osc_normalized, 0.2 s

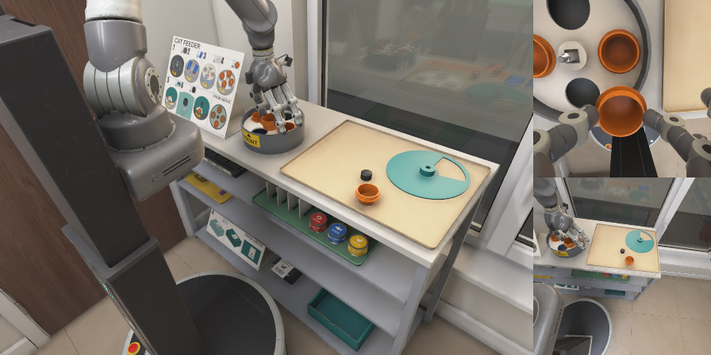R 463 -6 142, 0 -2 -100, -18 -98 2, 48, tips 0 -38 176, 30 95 176, 0 33 178, -30 94 176. Base. Camera -212 -649 649, 54 56 -63, 66 -75 -9

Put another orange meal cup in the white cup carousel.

[0.022, 0.254, -0.023, -0.008, -0.005, -0.212, 0.57, 0.000, 0.000, 0.000, 0.000, 0.000, 0.000, 0.000, 0.000, 0.000, 0.000, 0.000, 0.000, 0.000, 0.000, 0.000]
